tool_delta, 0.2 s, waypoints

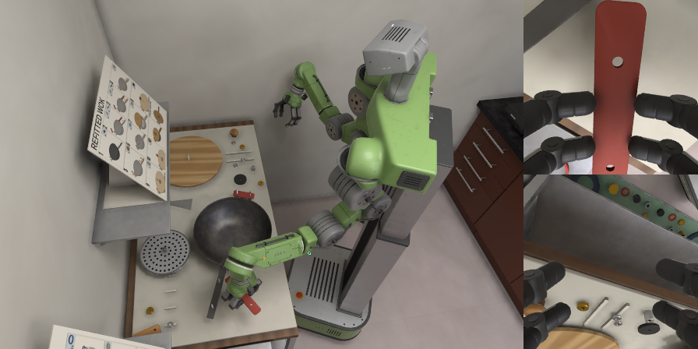R 135 1200 1304, -31 92 -25, 62 0 -79, 66, tips 18 -41 142, 18 41 143, -18 41 142, -18 -41 143. L -37 1207 455, -1 100 -1, 72 1 69, 24, tips 18 23 130, 18 -18 130, -18 -19 130, -18 21 131. Base. Camera 1327, 2 78 63, 100 -2 0

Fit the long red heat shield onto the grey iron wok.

R500500500500500500501t500500500i500500500m500500501r500500500 L525491497499500527485t500494497i500512494m500512494r500486493 B500500500
